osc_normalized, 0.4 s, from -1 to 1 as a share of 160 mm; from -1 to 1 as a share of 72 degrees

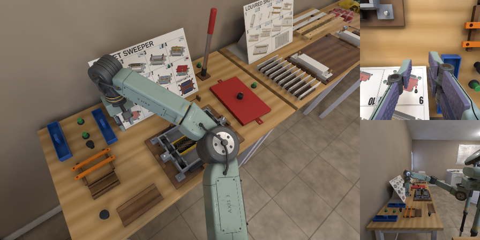R 801 163 108, 0 0 -100, -32 95 0, 26. Base. Camera 368 81 694, 55 -17 -82, -26 -96 2

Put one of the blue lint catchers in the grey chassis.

[0.000, 0.000, 0.000, 0.000, 0.000, 0.000, 0.56, 0.056, 0.075, 0.000]
